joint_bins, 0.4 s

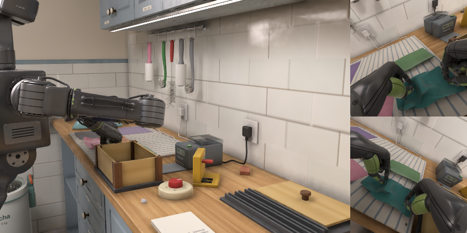R joints 79 31 -98 138 -145 97 -55, 366 -38 41, 7 25 -97, 97 -23 1, 0, tips 15 43 122, 17 53 124, 7 44 66, -10 42 58, -21 41 53. L joints 63 45 -75 125 46 -66 71, 425 54 38, -8 -30 -95, -96 27 0, 0, tips 14 -37 125, 16 -57 126, 6 -43 74, -10 -40 66, -22 -39 60. Torso joints 436. Base. Camera -302 -1184 406, 65 74 -17, 75 -66 -1

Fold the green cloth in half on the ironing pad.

133 125 129 123 137 121 114 0 127 114 132 126 140 132 128 127 135 128 127 133 129 126 134 128 129 128 128 128 129 127 0 128 128 128 128 128 128 128 128 128 128 128 128 128 128 128 128 128 128 128
